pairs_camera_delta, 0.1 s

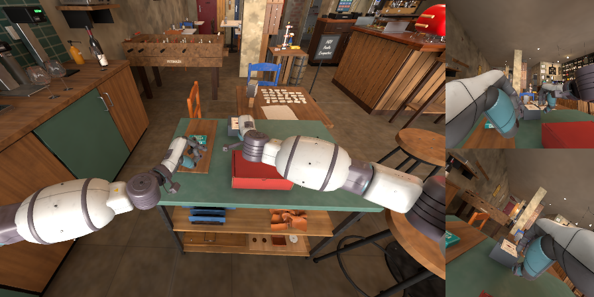R 94 -77 795, 3 20 98, 2 -98 20, 30, tips 21 32 153, 30 83 154, 5 83 155. L -77 5 647, 66 0 75, 13 99 -11, 0, tips 30 -55 100, 26 -61 154, 8 -54 93. Head 15 42. Camera 1405, 0 -74 -68

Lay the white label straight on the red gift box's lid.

R: position x=-6 y=-11 z=+43 rotation rx=+6.0 ry=+0.0 rz=+0.0 grip=-1 thumb thumb_x=+0 thumb_y=+0 thumb_z=+0 index index_x=+0 index_y=+0 index_z=+0 middle middle_x=+0 middle_y=+0 middle_z=+0 | L: position x=+0 y=+0 z=+0 rotation rx=+0.0 ry=+0.1 rz=+0.0 thumb thumb_x=+0 thumb_y=+0 thumb_z=+0 index index_x=+0 index_y=+1 index_z=+0 middle middle_x=+0 middle_y=+0 middle_z=+0
